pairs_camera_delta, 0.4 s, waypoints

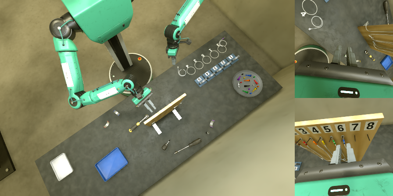R 29 63 835, 60 71 37, -73 67 -10, 16. L 180 -242 955, 19 59 79, -32 80 -52, 16. Base. Camera 1183, -8 -22 -97

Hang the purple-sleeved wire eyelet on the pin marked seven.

R: position x=-68 y=-46 z=+9 rotation rx=+3.7 ry=-4.3 rz=+1.5 | L: position x=+42 y=-25 z=+7 rotation rx=-30.5 ry=-19.3 rz=-7.7 | base forward=+0 left=+0 turn_left=+0.0
